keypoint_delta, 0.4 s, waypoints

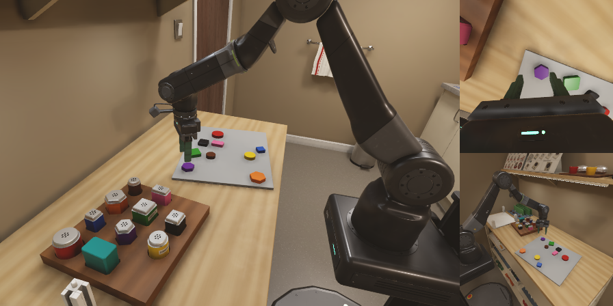R -111 416 705, 0 100 -1, -38 1 93, 55. Camera 497, 4 50 87, 100 -8 0

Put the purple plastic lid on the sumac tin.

R505524518498501501504500503
